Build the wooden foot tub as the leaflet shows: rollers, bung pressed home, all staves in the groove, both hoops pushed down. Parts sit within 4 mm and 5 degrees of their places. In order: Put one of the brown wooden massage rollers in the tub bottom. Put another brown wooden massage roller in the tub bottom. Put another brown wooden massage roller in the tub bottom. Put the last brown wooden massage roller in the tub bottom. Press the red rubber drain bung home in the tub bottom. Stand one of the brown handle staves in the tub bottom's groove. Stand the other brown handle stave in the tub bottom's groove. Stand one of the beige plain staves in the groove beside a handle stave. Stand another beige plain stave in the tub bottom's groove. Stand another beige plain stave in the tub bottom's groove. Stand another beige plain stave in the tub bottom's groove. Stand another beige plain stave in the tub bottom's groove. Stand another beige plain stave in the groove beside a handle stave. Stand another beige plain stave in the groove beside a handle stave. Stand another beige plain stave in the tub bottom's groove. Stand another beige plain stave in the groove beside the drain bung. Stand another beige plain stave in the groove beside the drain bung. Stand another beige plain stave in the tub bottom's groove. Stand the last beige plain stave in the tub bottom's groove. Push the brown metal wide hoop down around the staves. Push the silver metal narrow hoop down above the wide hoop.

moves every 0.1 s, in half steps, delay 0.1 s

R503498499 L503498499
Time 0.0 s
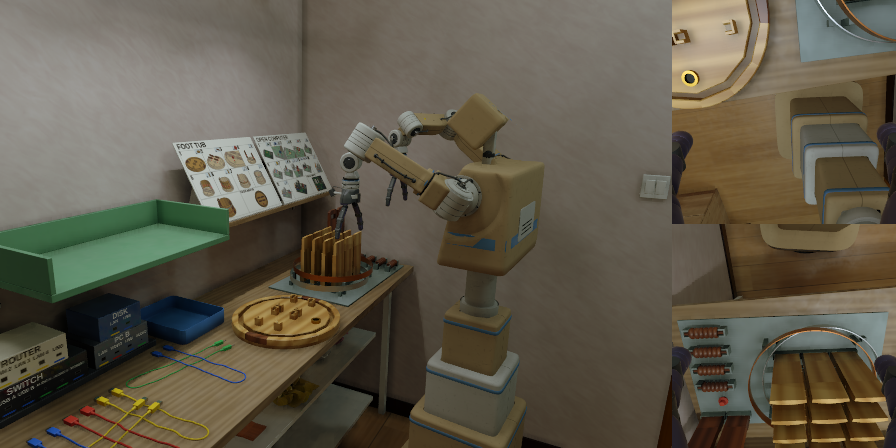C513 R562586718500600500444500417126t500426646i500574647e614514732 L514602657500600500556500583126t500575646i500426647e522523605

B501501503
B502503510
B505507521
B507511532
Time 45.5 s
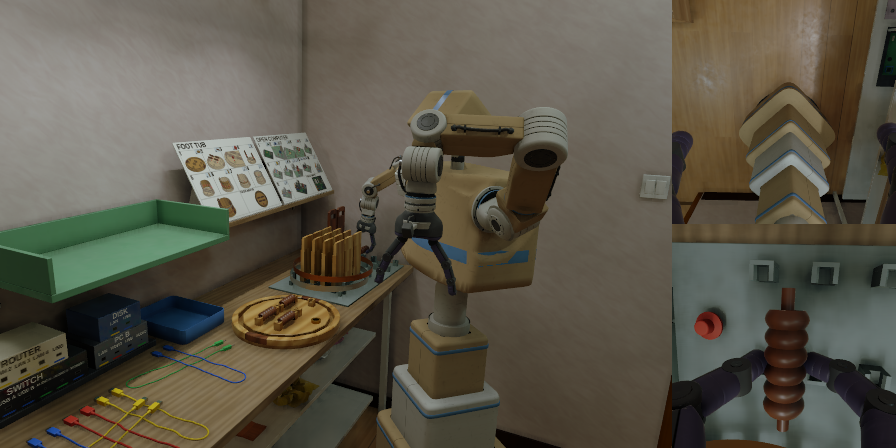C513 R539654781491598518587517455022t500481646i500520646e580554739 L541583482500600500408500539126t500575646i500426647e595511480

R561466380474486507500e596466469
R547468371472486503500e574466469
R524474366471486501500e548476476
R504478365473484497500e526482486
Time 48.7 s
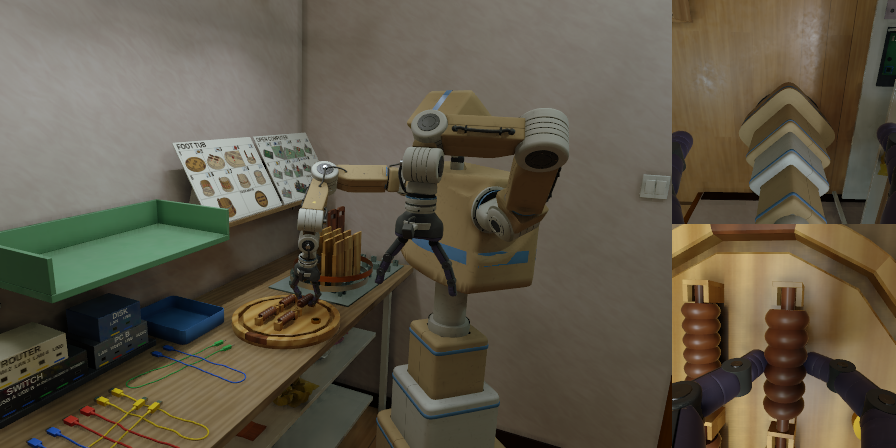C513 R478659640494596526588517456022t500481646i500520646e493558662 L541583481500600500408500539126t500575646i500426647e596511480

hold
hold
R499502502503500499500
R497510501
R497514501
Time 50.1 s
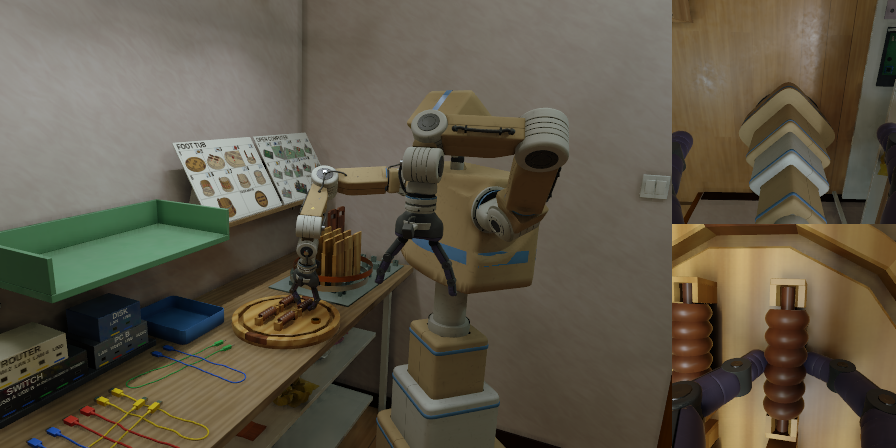C513 R477663640495596527588517456023t500481646i500520646e493561660 L541583481500600500408500539126t500575646i500426647e596511480

R503492502t500497500i500503500
R507466500t500496500i500505500
R515440503t500494500i500505500
R528442520497496498500i500503500
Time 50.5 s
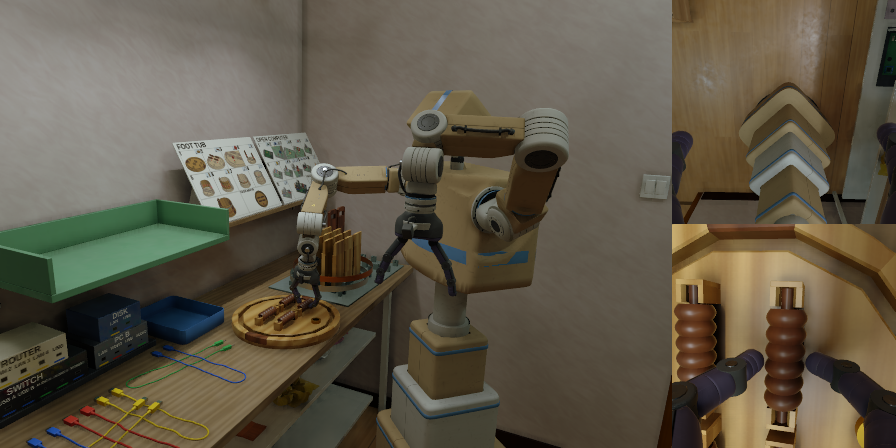C513 R479657640494596527588518456033t500476646i500525647e493557661 L541583481500600500408500539126t500575646i500426647e596511480

R541462543492492497500t500498500
R561480575484486495500e508474610
R578488600479480491500
R586490610479478489500
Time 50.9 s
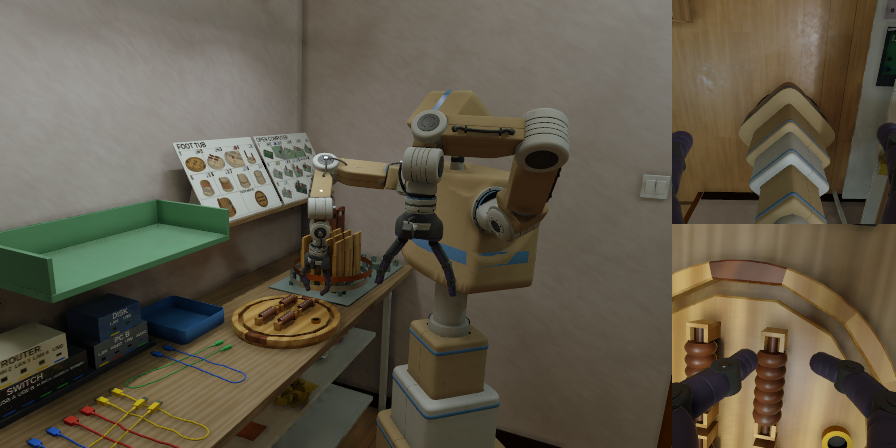C513 R490652653495598517592511464036t500473646i500526647e495551684 L541583481500600500408500539126t500575646i500426647e596511480

R589490609479478489500
R591492610480478487500
R589492609483478486500e626534664
R585492612487478487500
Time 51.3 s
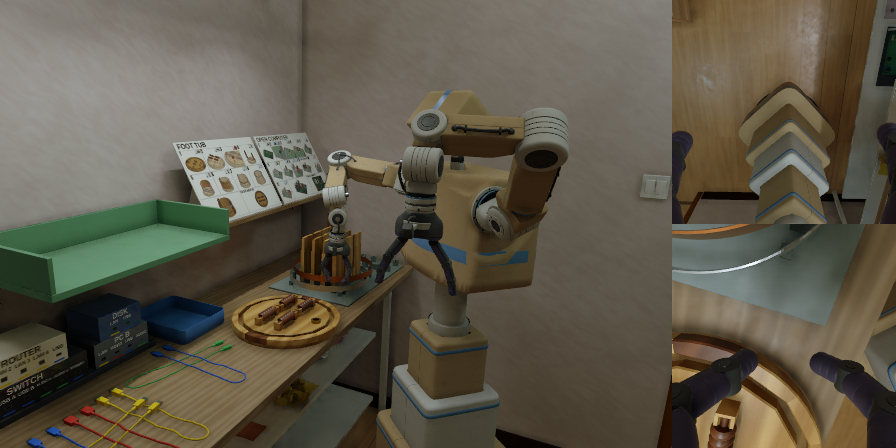C513 R507650673500600503597500476036t500473646i500526647e508553711 L541583482500600500408500539126t500575646i500426647e596511480

R584494611490480489500
R583496608495482490500
R579496610501484491500e652530552
R574496614507486493500e629492528 Le496500500
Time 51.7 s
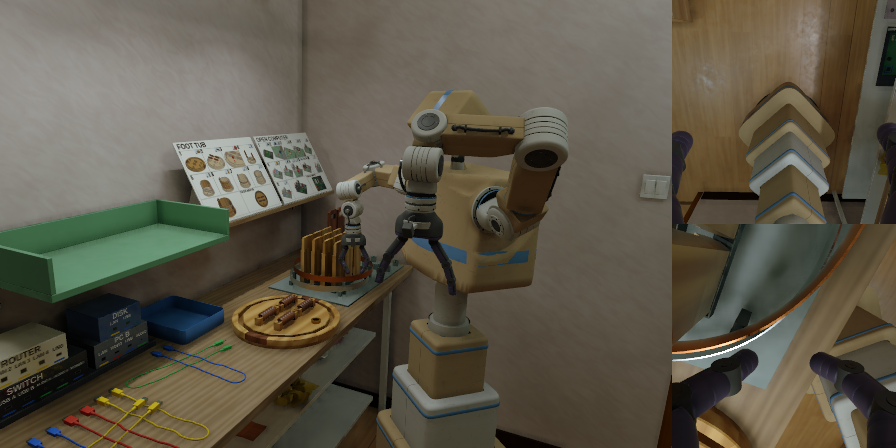C513 R526649698508600496599492493036t500473646i500526647e551565739 L541583482500600500408500539126t500575646i500426647e595511480

R574494619512488493500e615462514 Le496502500
R573496623515490495500e602442504
R568496620517492499500e581430492
R563496621521492501500e568428487
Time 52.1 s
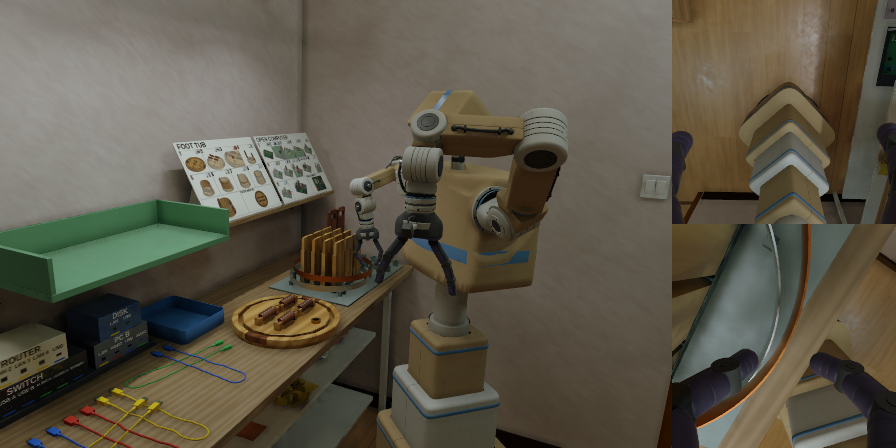C513 R541649723511599505599489499036t500473646i500526647e573554740 L541583482500600500408500539126t500575646i500426647e595511480

R558496625524494503500
R545500626521494504500
R532502632520494506500
R509504634516494505500
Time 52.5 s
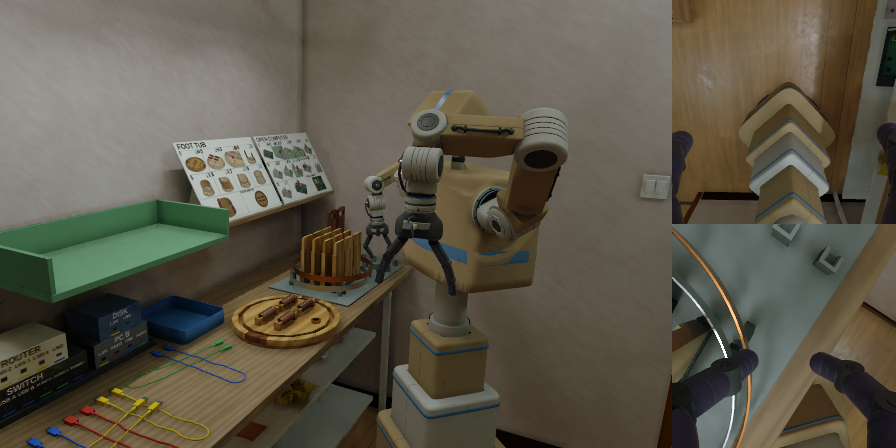C513 R550649750508598520600491502036t500474646i500526647e585546737 L541583482500600500408500539126t500575646i500426647e595511480

R485506631513494506500e492516505
R455510623507494507500e460530515
R430512617503494507500e432532518
R413514603498494506500e403538518
